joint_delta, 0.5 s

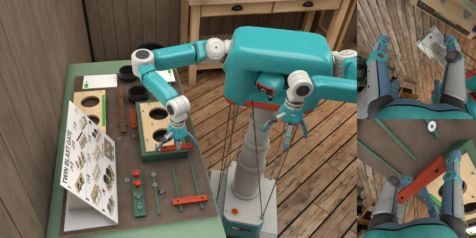R joints 54 79 -55 114 -94 85 27, 405 -367 122, 1 0 -100, -94 -35 -1, 21, tips 0 -17 123, 82 0 120, 0 18 123, -79 0 120. L joints 102 32 -68 90 -75 97 -9, 419 27 295, 0 0 -100, 0 -100 0, 126, tips 0 73 123, 73 0 123, 0 -73 123, -73 0 123. Torso joints 483. Base. Camera 1358 -201 1135, -74 -13 -67, -19 98 2

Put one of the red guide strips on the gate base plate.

R351768524681554332442485t500507497i504500497m500490495r500500500 L500501500501500500500500 B500500500
